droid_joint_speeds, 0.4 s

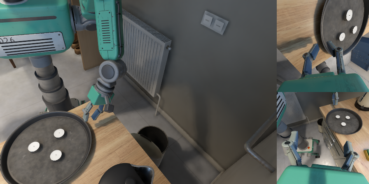R joints 151 69 36 129 -23 -45 130, 362 -209 1109, 2 84 -54, 97 -15 -20, 116. L joints 147 6 1 115 48 -32 154, 485 204 969, 16 -47 -87, 28 -82 50, 26. Torso joints 293. Base. Camera 902 218 1547, -63 26 -73, 30 95 8

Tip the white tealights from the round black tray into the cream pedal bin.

[0.00, 0.00, 0.00, 0.00, 0.00, 0.00, 0.00, 0.00, -0.06, 0.00, 0.04, -0.01, 0.03, 0.05, -0.03, 0.78, 0.000, 0.000, 0.000, 0.000]
